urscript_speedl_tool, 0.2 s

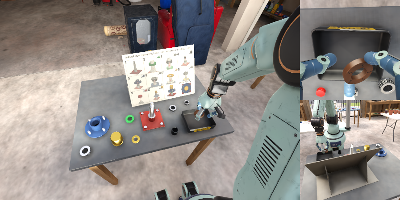R 265 559 374, 0 100 0, -95 0 31, 50, tips 0 -32 146, 30 16 147, -30 16 147. Base. Camera 650, 0 77 64, 100 0 0

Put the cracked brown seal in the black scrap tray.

speedl(in_tool([-0.001, -0.003, 0.011, 0.00, 0.00, 0.00]), a=5)
rq_move(191)
set_thumb([0.000, 0.000, 0.000])
set_index([0.000, 0.000, 0.000])
set_middle([0.005, 0.000, 0.000])
set_base([0.000, 0.000, 0.00])
